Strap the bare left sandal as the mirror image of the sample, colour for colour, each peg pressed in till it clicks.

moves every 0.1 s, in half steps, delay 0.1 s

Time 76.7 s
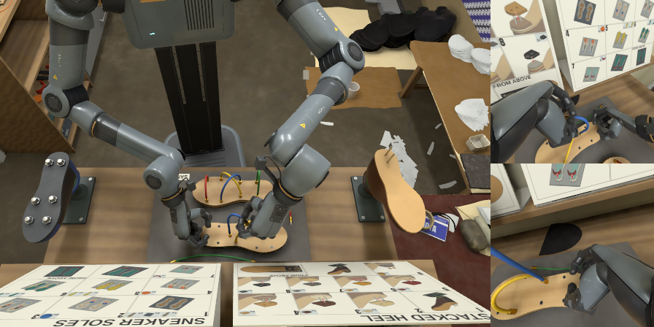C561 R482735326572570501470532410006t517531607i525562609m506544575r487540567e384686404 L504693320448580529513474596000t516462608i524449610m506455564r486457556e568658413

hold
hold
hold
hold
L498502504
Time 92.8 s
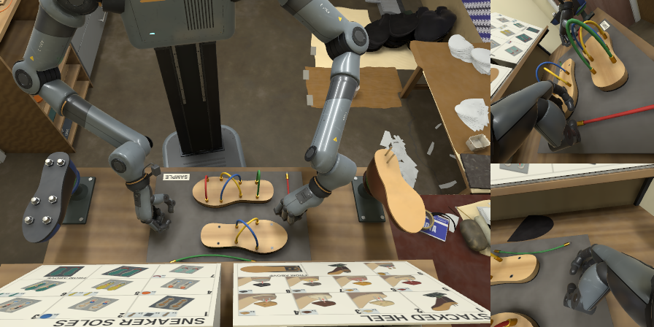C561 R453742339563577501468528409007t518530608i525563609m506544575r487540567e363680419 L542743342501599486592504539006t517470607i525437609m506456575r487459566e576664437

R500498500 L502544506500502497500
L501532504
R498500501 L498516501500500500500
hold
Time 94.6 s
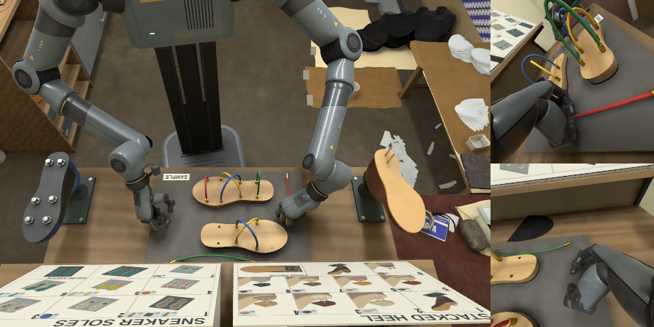C561 R453741339563577501468528409007t518530608i525563609m506544575r487540567e363680419 L542750343502599487592504539000t518464608i524448610m506456575r487459566e573668436

L500496500t501489494i499511493m500500497r500500497
L498486501t502485492i499514490
L497470500500498500500t502488494i499511493m500500497r500500497
L494456499500496500500t501492497i499507496m500500497r500500497
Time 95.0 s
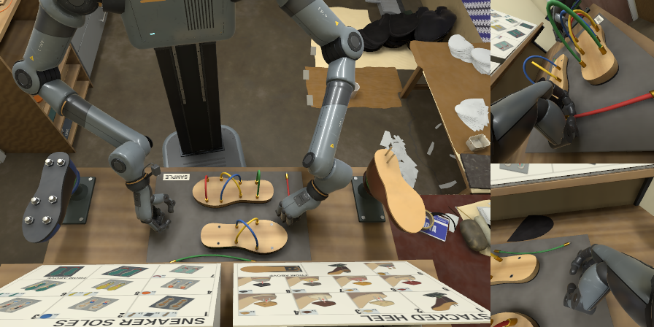C561 R453741339563577501468528409007t518530608i525563609m506544575r487540567e363680419 L542749343502599487592503539000t517463607i524449608m506456572r487459564e574667437

L489444495503492500500t501494497i500506497m500500497e520472503
L483434490506486501500m500500497r500500497
L470426485510478500500t501493497i499507496m500500497r500500497
L458426483514470502500m500500497
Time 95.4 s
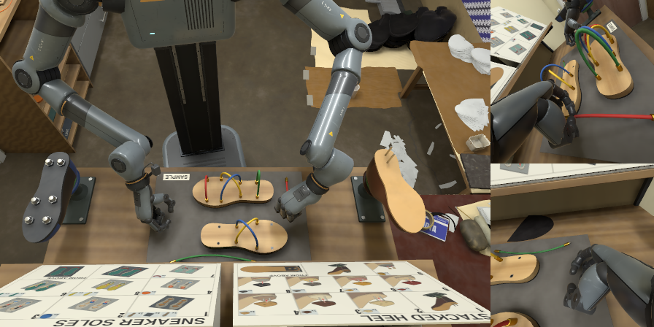C561 R453741339563577501468528409007t518530608i525563609m506544575r487540567e363680419 L539735342503599490588502547000t517463608i524449609m506456569r487459561e578662438

L446432479517460503500t501492496i499508495m500500497r500499497
L439442479521452505500t501490495i499509494m500500497
L433450481520448508500t501489494i499510493
R500500500501502502500 L431460482520446511500t502487493i499511492m500499498r500499499
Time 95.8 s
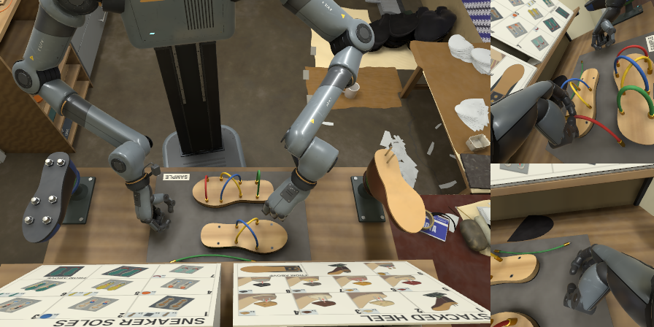C561 R453741339563577501468528409007t518530608i525563609m506544575r487540567e363680419 L527721338501600505569496572000t517463608i524450609m506456565r487458557e578660434

L431468485519444513500t502486492i499512491
L431476490518444515500i499513491
L429482494516444516500r500499500
L429486496513442518500
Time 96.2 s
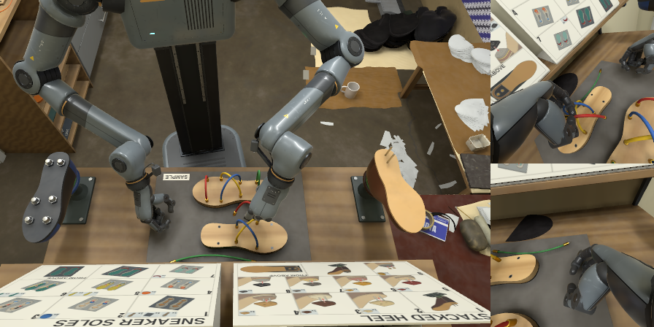C561 R453741339563578501467528410007t518530608i525563609m506544575r487540567e363680419 L511715335486598517535489593000t517462607i524450609m506455564r486458557e572665429

L430490501512442521500
L430494505511442522500
L431498510508442521500
L432502514505442521500
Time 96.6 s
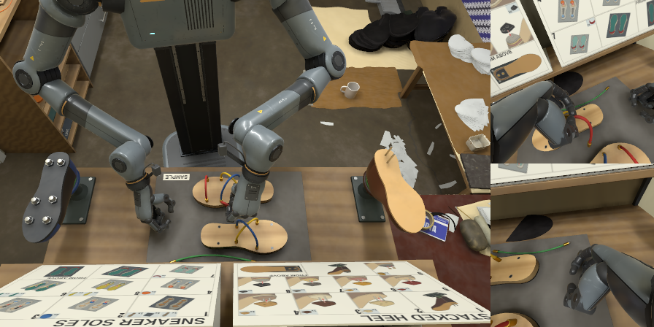C561 R453741339563578501467528410007t518530608i525563609m506544575r487540567e363680419 L495713336464592515493482598000t517462607i524450609m506455564r486457557e563675428

L434504517502446520500
L439506518499450520500t503486493i499513490
R500498500498500501500 L449508519498456518500e452538526
L457510518498462514500e458530524
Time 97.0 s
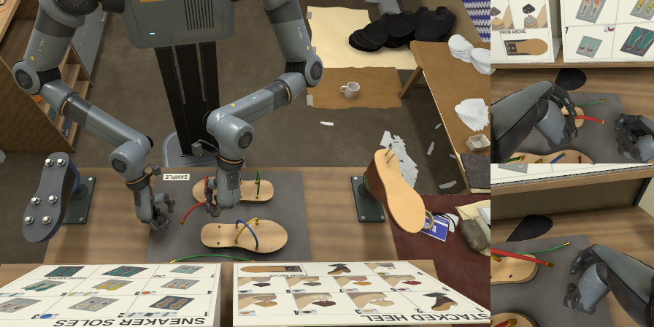C561 R453741339563578501467528410007t518530608i525563609m506544575r487540567e363680419 L481713338447585498459476588000t516462607i524450609m506455564r486457557e550686432

L466512517498472511500
L473514514499480508500
L484514509499486506500
L492510506500492503500
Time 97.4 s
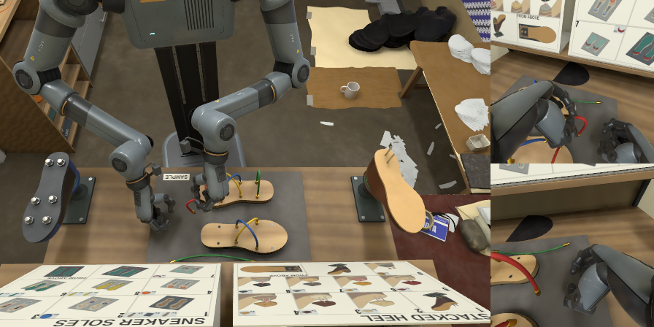C561 R453741339562578501467527410007t518530608i525563609m506544575r487540567e363680419 L474716341442581486444474578000t516462607i524450609m506455564r486457557e542691437

L497506502
hold
L500500500
R500500500
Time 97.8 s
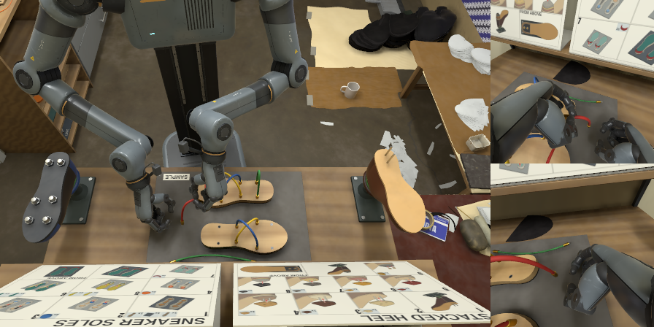C561 R453741339562578501467527410007t518530608i525563609m506544575r487540567e363680419 L473717342442580484442473577000t516462607i524450609m506455564r486457557e540692439

hold
hold
L500498500
hold
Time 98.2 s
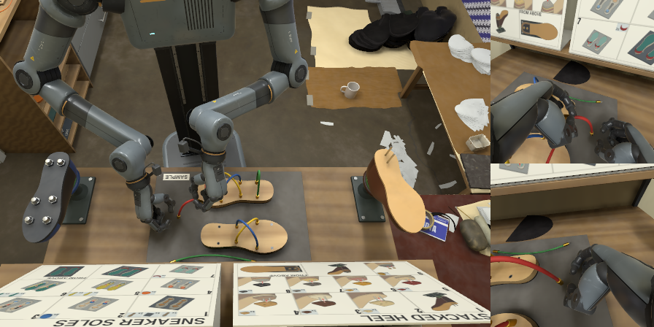C561 R453741339562578501467527410007t518530608i525563609m506544575r487540567e363680419 L473717342442580484442473577000t516462607i524450609m506455564r486457557e540692439

L500498500
R500500500
hold
hold
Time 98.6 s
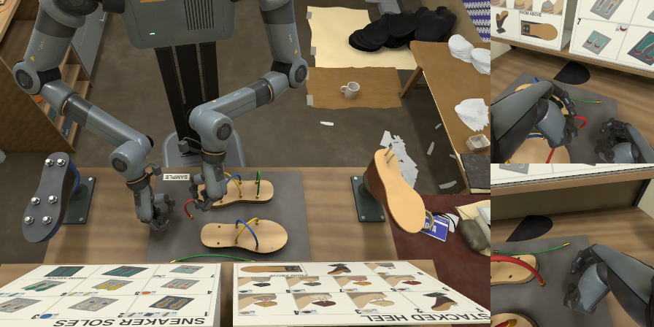C561 R453741339562578501467527410007t518530608i525563609m506544575r487540567e363680419 L473717342442580484442473577000t516462607i524450609m506455564r486457557e540692438

hold
hold
hold
R500500500
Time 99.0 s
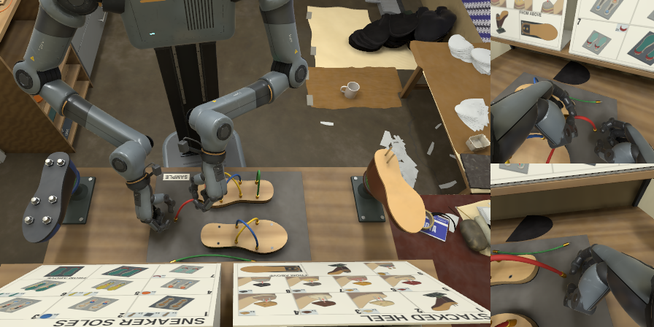C561 R453741339562578501467527410007t518530608i525563609m506544575r487540567e363680419 L473717342442580484442473577000t516462607i524450609m506455564r486457557e540692438

hold
hold
hold
hold
